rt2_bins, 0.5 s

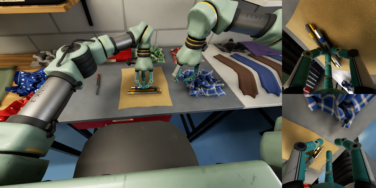R 447 -220 880, 0 0 -100, -100 -1 0, 36, tips 0 -26 146, 22 13 147, -23 13 147. L 472 -53 804, -42 2 -91, 90 -4 -42, 7, tips 0 15 145, 7 -7 143, -6 -7 143. Base. Head -5 51. Camera 102 -8 1212, 62 -5 -78, -8 -100 0

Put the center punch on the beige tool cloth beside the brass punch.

0 128 128 128 128 128 128 190 128 128 128 128 128 128 128 128 128 128 128 128 128 128 128 204 128 136 130 138 123 131 117 122 132 128 128 128 128 128
